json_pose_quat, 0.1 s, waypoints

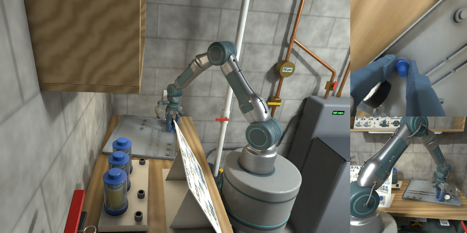R 565 -173 29, 6 8 -99, 57 82 10, 26. Base. Camera 51 1014 720, 34 -84 -42, -91 -40 7
{"arm": {"position": [0.565, -0.173, 0.029], "rotation": [0.016, 0.298, 0.953, 0.048], "gripper": 0.026}, "base": [0.000, 0.000, 0.000]}

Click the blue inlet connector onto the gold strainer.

{"arm": {"position": [0.565, -0.172, 0.042], "rotation": [0.017, 0.295, 0.954, 0.049], "gripper": 0.019}, "base": [0.001, 0.001, -0.001]}
